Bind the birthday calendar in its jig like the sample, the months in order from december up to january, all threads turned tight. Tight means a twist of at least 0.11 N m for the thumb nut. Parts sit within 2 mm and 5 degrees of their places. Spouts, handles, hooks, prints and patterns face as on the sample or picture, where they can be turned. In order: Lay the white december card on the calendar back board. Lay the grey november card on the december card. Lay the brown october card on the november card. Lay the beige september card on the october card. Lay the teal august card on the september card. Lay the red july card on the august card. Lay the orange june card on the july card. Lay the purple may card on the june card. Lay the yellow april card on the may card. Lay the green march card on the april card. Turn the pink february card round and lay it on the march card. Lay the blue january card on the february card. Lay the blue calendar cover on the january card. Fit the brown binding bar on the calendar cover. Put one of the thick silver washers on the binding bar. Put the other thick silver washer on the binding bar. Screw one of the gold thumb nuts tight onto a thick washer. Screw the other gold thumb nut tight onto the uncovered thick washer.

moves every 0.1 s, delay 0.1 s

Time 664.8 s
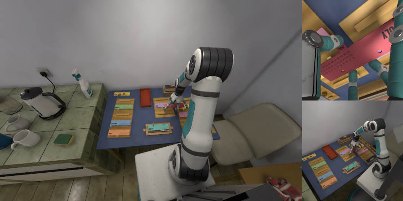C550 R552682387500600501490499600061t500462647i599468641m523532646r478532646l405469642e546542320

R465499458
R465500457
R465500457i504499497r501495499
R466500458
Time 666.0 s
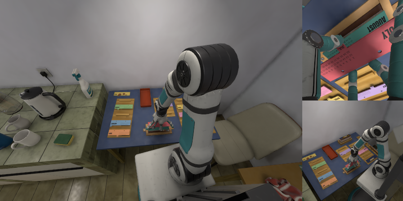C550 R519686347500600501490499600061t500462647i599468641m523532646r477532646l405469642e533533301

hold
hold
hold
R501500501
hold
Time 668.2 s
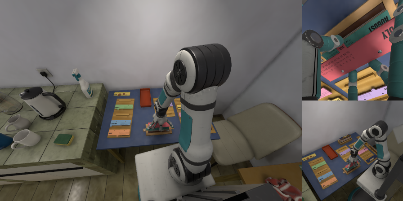C550 R519690347501600501490499600061t500462647i599468640m523532646r477532646l405469642e531536307

R500521500501501500500
R501516499t500505499m500495499
R501509499
R501503500
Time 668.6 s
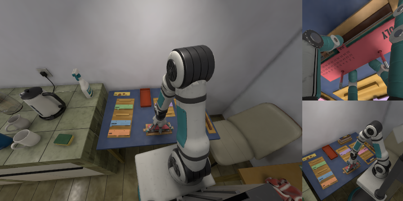C550 R519698347502600501491499600062t500461647i599468640m523531646r478532646l405469642e529540314

hold
hold
hold
Rt500503499i502499499m499498499r500498499
Rt500501500i501500500m499500500r500500501
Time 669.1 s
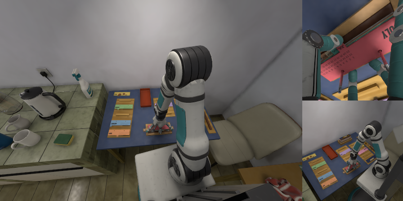C550 R519699347502600502491499600062t500461647i599468640m523531646r478531646l405469642e528540314

Rt500499500m500501500r500501500
Rm501501500r499501500
Rt500499500m502501500
Rt500499500r499501500
Rt500495500m503504500r497504500l499500499
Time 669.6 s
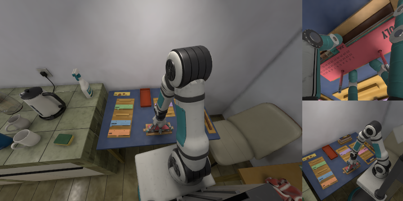C550 R519699347502600502491499600065t500459647i598468641m524533646r477533647l405469642e528540314

Rt500492500i506498495m504506500r495506500l491497494
Rt500494499i509497493l488496492
Ri507497495l489497492
Ri512496490l491497493
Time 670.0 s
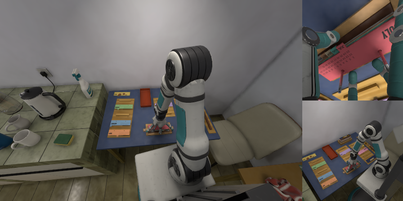C550 R519699347502600502491499600078t500452647i600468640m528537647r473538647l397466637e528540314

Ri508497493l494498495
Rl496499496
Ri503499497
Rl498499498
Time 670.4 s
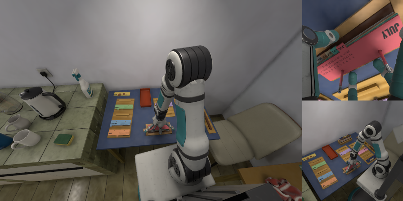C550 R519699347502600502491499600080t500452646i610464631m529539647r472539647l389464631e528540314

Rl498499498
R501499499i501500499l496499496
Rl498500498
R501494499
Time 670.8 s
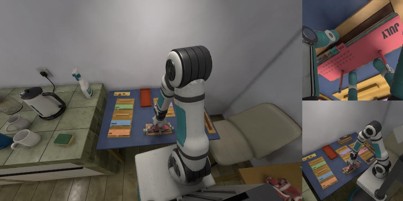C550 R519699347502600502491499600080t500452646i612463630m529539647r472539647l388464630e528540314

R501486499
R501477499
R501469499
R499469499
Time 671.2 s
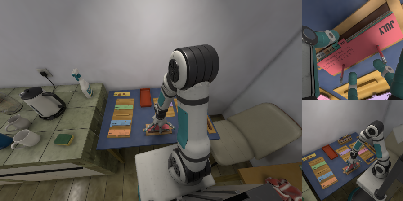C550 R519691347502600502491498600080t500452646i612464629m529539647r472539647l387464629e532535305

R494475499
R483484498
R469492496
R458496495500501501500
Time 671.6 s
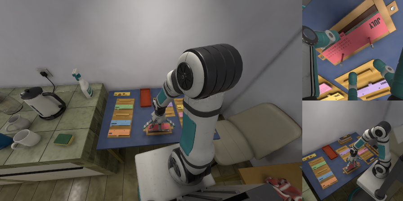C550 R515682347502600502491498600080t500452646i612464629m529539647r472539647l387464629e532532298

R452499494499501501500
R450500493499501501500
R449500493
R449499493500502501500
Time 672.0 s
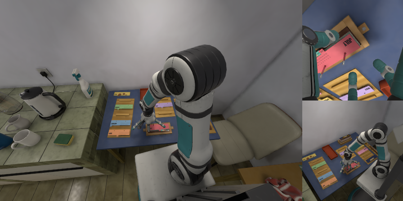C550 R495682344502600501492499600080t500452646i612464629m529539647r472539647l387464629e525533298

R450499494
R450500494
R450500494499501501500
R450500493499502501500
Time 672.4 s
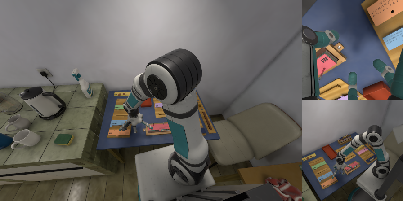C550 R470682341502600501494499600080t500452646i612464629m529539647r472539647l387464629e512537299

R450501493
R452505493500501502500
R454510494500501502500
R463516495500501501500
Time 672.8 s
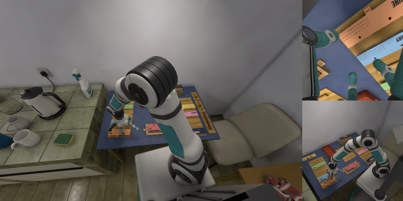C550 R449684338501600501497499600080t500452646i612464629m529539647r472539647l387464629e500544300

R475521497
R487520498500501501500
R495514499
R500508499
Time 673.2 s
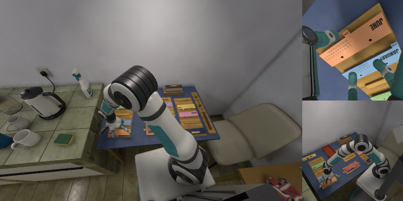C550 R439692336501600500498500600080t500452646i612464629m529539647r472539647l387464629e492550302

hold
hold
hold
hold
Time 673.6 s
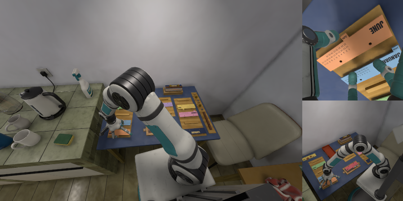C550 R438694336500600500498500600080t500452646i612464629m529539647r472539647l387464629e492550303

R501506499t500501500m499499500r501498500
R501513499500499500500r501499500
R501516499t500504499i497501502m497497499r502496499l503501503
R501515500t500501500i501500500m499499500r501499500l500499500
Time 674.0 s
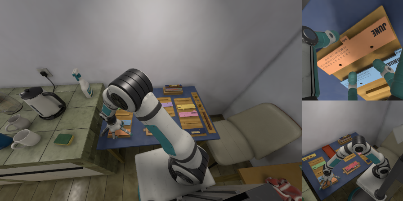C550 R438698336500600500498500600078t500453646i612464629m528538647r473538647l387464629e490552304

R502511499r501499500l500499500
R501506499500500501500t500504500i499500502m498497500r502497500l502501502
R501503499t500499500i500499500m500500501r500499500l500501500
Rt500503500i498500501m498497500r502497500l500501500
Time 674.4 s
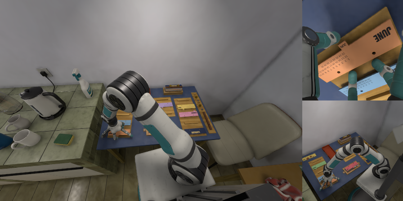C550 R438702336500600500498500600072t500456646i612463630m526536647r474535646l389464631e488555305

Rt500499500i501500499m500501500r499501500l498499498
Ri502500498
Ri503499497m501501500r499502500
Ri504499496
Rt500503500i503499497m498497500r502497500
Rt500504500m497496500r503496500
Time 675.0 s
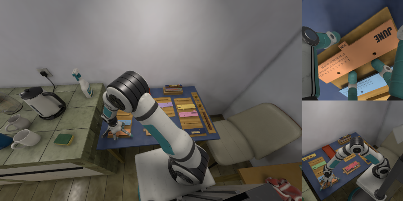C550 R438702336500600500498500600074t500455646i610464632m526536647r474536647l387463629e488555305

Rm497496500
Rt500504500m497496500r503496500
Rt500504500m497496500r503496500
Rt500501500m497496500r503496500
Rt500501500m499498500r501499500l501500501
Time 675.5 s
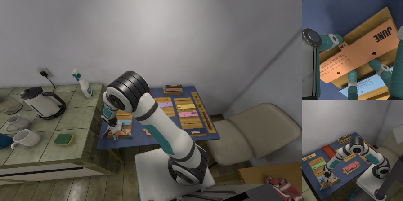C550 R438702336500600500497500600062t500459646i610464631m522530647r478531647l387463629e488555305

Rt500505499i499500500m498497499r502497499l503501503
Ri497501503l506502505
Rt500507498i496501503m498496498r502496498l507502506
Ri497501502l506502505
Ri497501502l506502505
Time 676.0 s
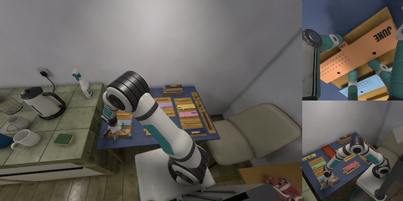C550 R438702336500600500498500600060t500460646i607465635m521530647r478531647l392465634e488555305

Rt500505499i495502504r501496499l506502504
R501495500i494502504l504501503
R501490500
R502481499t500506498m499496499l503501502
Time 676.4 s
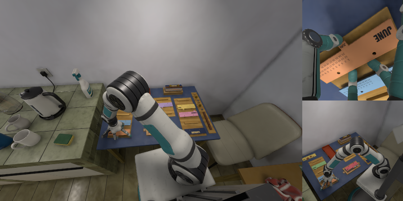C550 R438701336500600500497500600060t500460647i600467639m521530646r478530646l399467639e489554305

R503469499i497501502l501501501
R509462501
R520463502500499500500
R532471504
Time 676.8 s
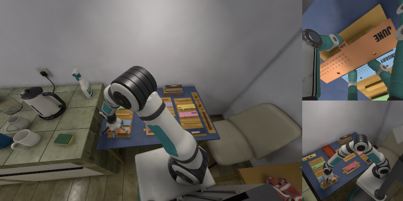C550 R441688337499600500497500600060t500460646i597469641m521530646r478530646l400468640e498545301

R543482505499499500500m500496499r501495499l499499499
R550492506
R552497506500498499500
R551499506l501500500
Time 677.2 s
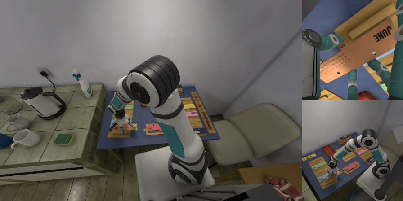C550 R460682339499600499496501600060t500460646i596469642m522530646r478530646l399467639e510538299

R551499506
R552499506500499500500l502501501
R552499506l504502502
R552500506500499499500
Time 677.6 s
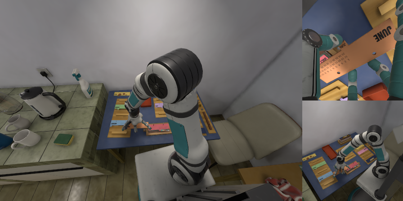C550 R482682343499600499493501600060t500460646i596469642m522530646r478530646l401468640e521534299

R552500506501499499500
R551500506501499500500
R549500506500498499500
R543501505
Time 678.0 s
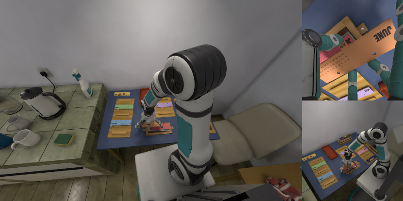C550 R501682345499600500492500600060t500460646i596469642m522530646r478530646l404469641e527533298

R535504504
R524507503
R512508502
R505506500
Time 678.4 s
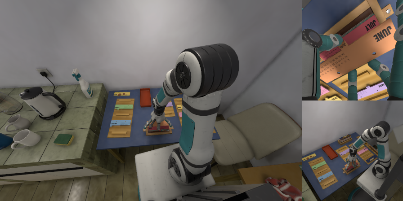C550 R516684347499600499491501600060t500460646i596469642m522530646r478530646l404469641e532533300

hold
R501500499r500495499
hold
hold
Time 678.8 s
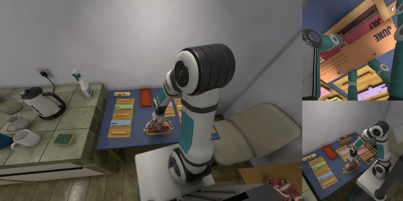C550 R517686348500600500491500600060t500460646i596469642m522530646r478530646l404469641e532533302

R501502500
R500504499
R500503499
R501502500
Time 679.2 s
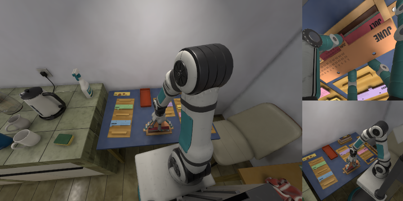C550 R517687347500600499491501600060t500460646i596469642m522530646r477530646l404469641e532534303

R501503500
R501503500
Rm501496500
hold
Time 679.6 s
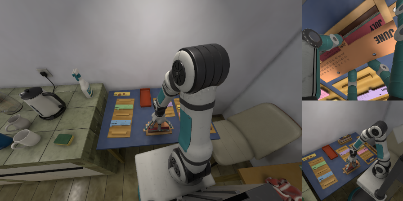C550 R517688348500600500491500600060t500460646i596469642m522530646r477530646l404469641e531535304

hold
R501493499
R501487500
R500488506499500500500
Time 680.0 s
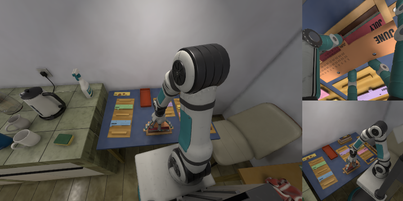C550 R517686347500600500491500600061t500460646i596469642m523530647r477530646l404469641e532533302

R500493513
R500497519
R499498522
R499499517
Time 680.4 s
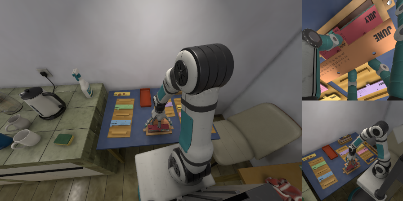C550 R516684353500600499491501600061t500460646i596469642m523530647r477530646l404469641e532534303

R500500510
R501499504
R501499501t500507498m499496499r501496499
hold
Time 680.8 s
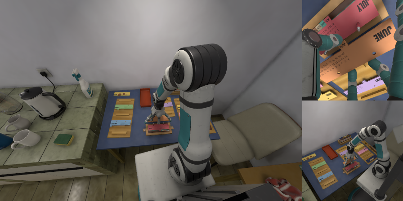C550 R516684358500600498491502600061t500460646i596469642m523530647r477530646l404469641e532535306

hold
R502499491
R502499481
R503499475
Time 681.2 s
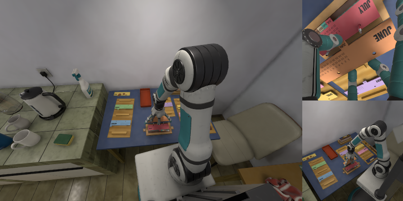C550 R516684354500600499491501600060t500460646i596469642m522530647r478530646l404469641e532534304

R503501475
R502504483500501500500
R502506492
R501504498
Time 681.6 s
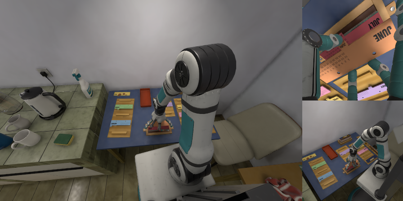C550 R517685347500600499492501600060t500460646i596469642m522530647r478530646l404469641e532533302

hold
hold
R501500499
hold
R502501500
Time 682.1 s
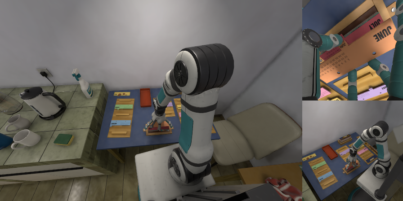C550 R517686347500600499492501600060t500460646i596469642m522530647r478530646l404469641e532534302

R502502500501499501500
R501503500
R501503499
R501503500
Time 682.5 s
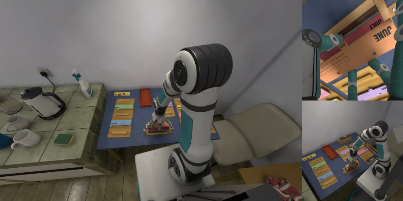C550 R517687347500600499491501600060t500460646i596469642m522530647r478530646l404469641e532534303

R501502500
R501501499
hold
hold
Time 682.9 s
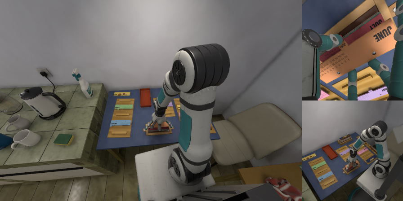C550 R517688347500600499491500600060t500460646i596469642m522530647r478530646l404469641e531534304

hold
R501507500
R501514500
R501518500
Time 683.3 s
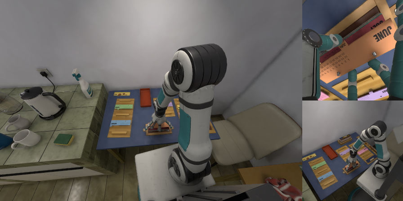C550 R517691347500600499491501600060t500460646i596469642m522530647r478530646l404469641e531535306

R501518500
R501514499
R501508499501500500500
R501503499
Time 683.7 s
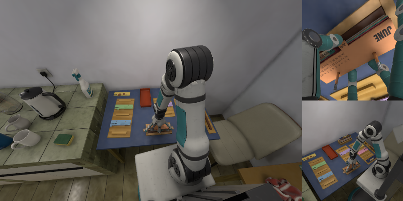C550 R517698347500600500491500600060t500460646i596469642m522530647r478530646l404469641e528540314

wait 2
Rt500505499m499497499r500497500
Rt500502500m500499500r500499500
Rt500499500m501500500r500500499
Rm501501500r500501500
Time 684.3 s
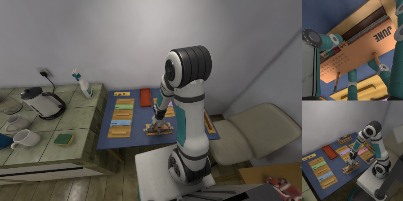C550 R517698347500600500491500600061t500459647i596469642m522530647r477530647l404469641e528540314

Rt500499500r499501500
Rt500499500m501501500
Rt500497500m502502500r498502500
Rt500494500i505498496m505507500r495506500l494498497
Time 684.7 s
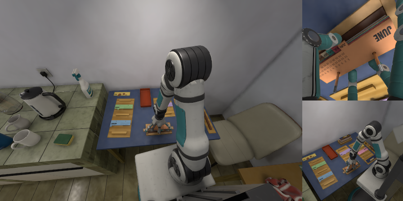C550 R517698347500600500491500600064t500458647i596469642m523531647r477532646l404469641e528540314

Rt500494500i511497492m505507500r495507500l490497494
Rt500497500i512496491l489496492
Ri510497493l490497492
Ri507498494l493497494
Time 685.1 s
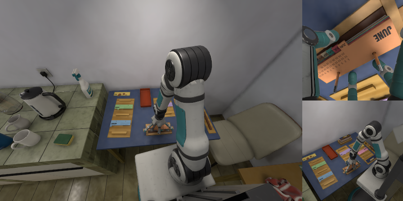C550 R517698347500600500491500600080t500452647i608465633m528538647r472538646l393465634e528540314

Rl495498496
Ri502499498
Rl499500499
hold
